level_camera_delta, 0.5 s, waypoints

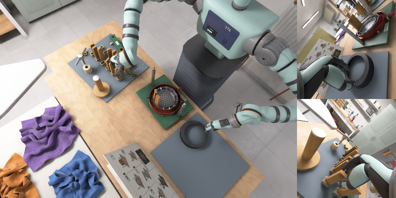R -141 824 535, 0 100 0, -70 0 71, 26, tips 13 20 105, 20 58 105, 6 59 105. L 344 861 209, -10 98 -15, 98 12 13, 26, tips 12 -20 105, 20 -59 105, 5 -58 105. Base. Camera 952, 3 92 40, 100 -4 0

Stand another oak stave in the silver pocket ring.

R500518500500500500499t500500499i500500500m500500500 L500500500500500500501t500500500i500500500m500500500 B500500500
